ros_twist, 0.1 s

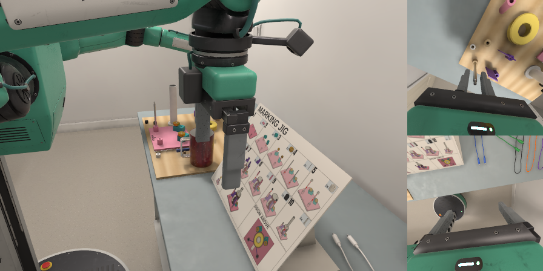R 425 -548 384, 0 0 -100, 0 -100 0, 110. L 751 450 115, 0 0 -100, -94 -33 0, 26. Base. Camera 313 -871 579, 26 86 -44, 96 -27 2

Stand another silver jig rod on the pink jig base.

right_twist: {linear: {x: 0.000, y: 0.000, z: 0.000}, angular: {x: 0.00, y: 0.00, z: 0.00}}
right_gripper: {position: 0.110}
left_twist: {linear: {x: 0.000, y: -0.001, z: -0.064}, angular: {x: 0.00, y: 0.00, z: 0.00}}
left_gripper: {position: 0.026}
cmd_vel: {linear: {x: 0.000, y: 0.000}, angular: {z: 0.00}}
